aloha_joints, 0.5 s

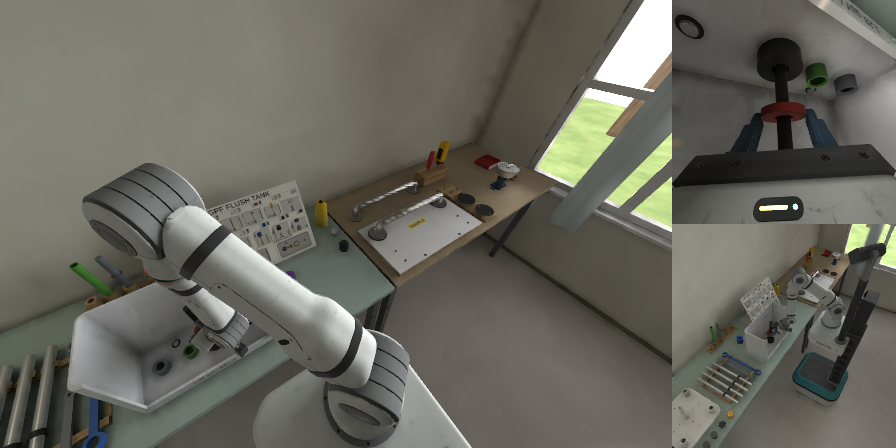R joints -36 45 138 3 -48 1, 456 282 113, 59 39 -70, -54 84 0, 56. Torso joints 534. Base. Head -32 45. Camera -7 107 848, 60 -37 -71, -53 -85 0
[-0.637, 0.781, 2.410, 0.055, -0.839, 0.010, 0.51, 0.534, 0.000, 0.000, 0.000, -0.555, 0.784]

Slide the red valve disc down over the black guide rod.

[-0.639, 0.959, 2.338, 0.060, -0.945, 0.020, 0.47, 0.534, 0.000, 0.000, 0.000, -0.553, 0.784]
